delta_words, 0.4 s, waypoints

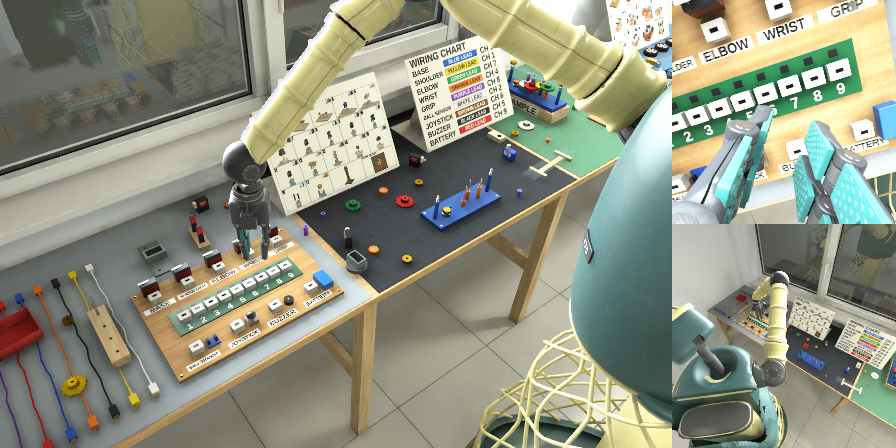R -182 857 891, 0 100 0, 100 0 2, 28. Base. Camera 1017, 0 66 75, 100 0 0

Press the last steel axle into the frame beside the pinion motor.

R left 3 down 2 near 2 tipaway 0 B568504563
